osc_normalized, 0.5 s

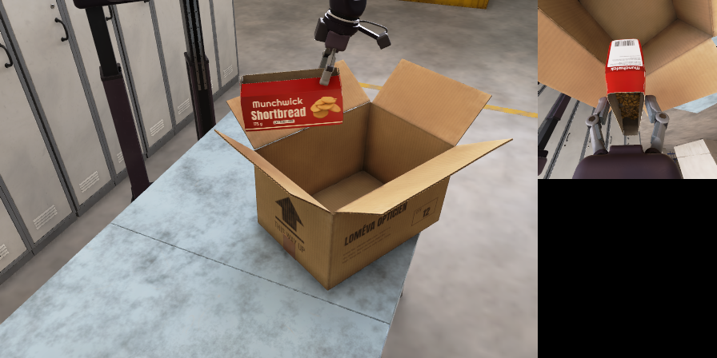R 863 268 1272, -9 -25 -96, 94 -35 1, 48. Camera 1661 -111 1687, -75 24 -61, 33 94 -3

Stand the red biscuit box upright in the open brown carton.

[0.094, 0.442, -0.032, 0.241, -0.058, 0.463, -0.10]
